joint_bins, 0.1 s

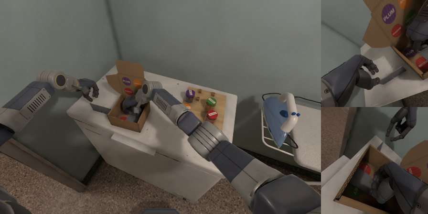R joints -19 60 -34 28 55 -54 -44, 595 151 32, 0 1 -100, 36 93 1, 0, tips 17 34 107, 19 52 108, 6 44 74, -10 41 66, -22 39 60. L joints 55 71 -82 67 72 -51 -11, 635 342 119, 5 7 -100, -94 33 -3, 15, tips 15 -32 125, 23 -62 126, 6 -62 126, -10 -40 66, -21 -39 59. Torso joints 651. Base. Head 0 49. Camera 112 2 659, 65 0 -76, 0 -100 0

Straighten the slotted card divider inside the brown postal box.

128 128 128 128 128 128 128 8 128 123 128 126 138 128 128 128 128 128 128 128 128 128 128 128 128 128 128 128 128 128 39 128 128 128 128 128 128 128 128 128 128 128 128 128 128 128 128 128 128 128 128 128
